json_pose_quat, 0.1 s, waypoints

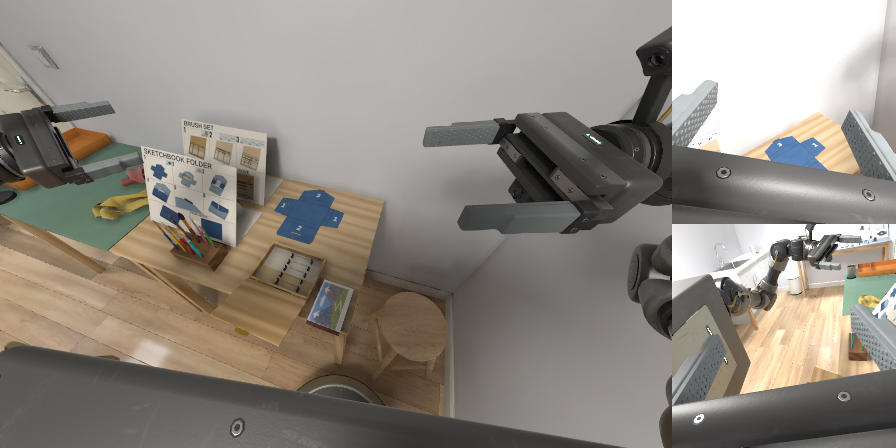R 318 -75 1371, -13 99 -7, 99 13 1, 110. L 450 441 1301, 74 -66 -7, -63 -66 -41, 110. Base. Camera 127 11 1502, 64 9 -76, 14 -99 0
{"right": {"position": [0.318, -0.075, 1.371], "rotation": [0.511, -0.481, -0.552, -0.452], "gripper": 0.110}, "left": {"position": [0.450, 0.441, 1.301], "rotation": [0.106, 0.614, -0.397, 0.674], "gripper": 0.110}, "base": [0.000, 0.000, 0.000]}

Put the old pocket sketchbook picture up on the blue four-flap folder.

{"right": {"position": [0.318, -0.076, 1.371]}, "left": {"position": [0.465, 0.413, 1.255], "rotation": [0.104, 0.652, -0.383, 0.647]}}
